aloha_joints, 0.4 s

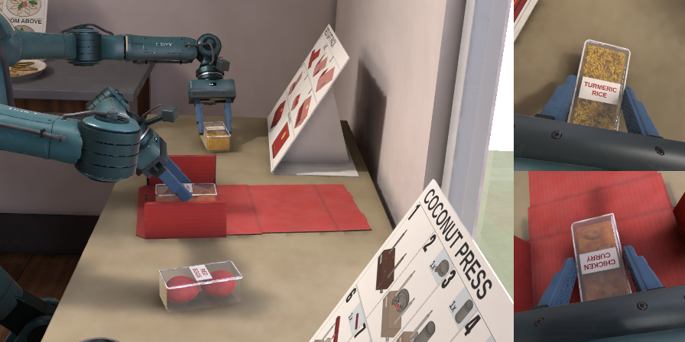R joints 83 17 -96 114 -140 91 98, 466 0 46, 65 1 -76, 1 -100 0, 60. L joints 73 54 -70 52 -67 88 -89, 552 388 40, 6 -57 -82, -100 -10 0, 56. Torso joints 247. Base. Camera 427 -1299 574, 13 93 -35, 99 -12 3
[1.277, 0.937, -1.219, 0.903, -1.166, 1.533, -1.554, 0.51, 1.441, 0.295, -1.675, 1.985, -2.449, 1.591, 1.719, 0.54, 0.247, 0.000, 0.000, 0.000]

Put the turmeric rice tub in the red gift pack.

[1.413, 0.976, -1.198, 0.991, -1.174, 1.631, -1.398, 0.45, 1.548, 0.406, -1.595, 2.081, -2.306, 1.605, 1.647, 0.60, 0.244, 0.000, 0.000, 0.000]
